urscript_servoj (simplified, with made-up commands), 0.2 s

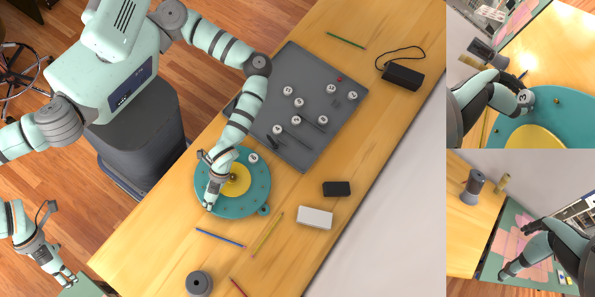R joints 126 141 -95 131 -121 88 -169, 361 -482 262, 1 0 -100, 94 -34 0, 81, tips 13 -10 103, 18 89 104, 3 90 105. L joints 94 32 -84 92 86 -47 29, 506 -90 47, 0 -1 -100, -36 93 0, 26, tips 14 -21 104, 20 -59 105, 5 -59 105. Torso joints 157. Base. Camera 718 -310 1198, -23 31 -92, 79 61 1
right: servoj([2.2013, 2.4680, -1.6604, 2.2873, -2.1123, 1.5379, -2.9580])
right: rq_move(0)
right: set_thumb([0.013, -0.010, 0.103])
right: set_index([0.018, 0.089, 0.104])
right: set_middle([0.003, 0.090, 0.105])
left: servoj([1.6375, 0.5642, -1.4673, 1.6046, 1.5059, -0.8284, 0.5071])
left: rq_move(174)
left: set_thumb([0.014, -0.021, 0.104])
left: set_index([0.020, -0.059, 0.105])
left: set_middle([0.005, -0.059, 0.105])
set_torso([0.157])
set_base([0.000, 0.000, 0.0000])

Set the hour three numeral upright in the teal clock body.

left: servoj([1.6265, 0.5580, -1.4700, 1.5981, 1.4924, -0.8220, 0.5060])
left: rq_move(222)
left: set_thumb([0.018, -0.058, 0.086])
left: set_index([0.018, -0.038, 0.098])
left: set_middle([0.005, -0.039, 0.097])
set_base([0.000, 0.000, -0.0003])
